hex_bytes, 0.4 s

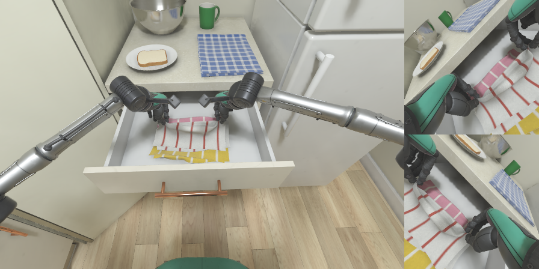R 67 460 444, 0 100 -1, -25 1 97, 0, tips 16 39 123, 24 54 125, 5 53 124, -10 43 56, -22 42 51. L -135 460 438, 0 100 0, -17 0 -99, 0, tips 19 -41 124, 27 -52 126, 3 -45 124, -13 -47 121, -28 -49 110. Base. Head 0 44. Camera 496, 0 78 63, 100 0 0

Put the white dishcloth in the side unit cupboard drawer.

7B29638EC800800800FFF8008008008008008008008008008008008008008008007B369D8F6800800800FFF800800800800800800800800800800800800800800800800800800800800
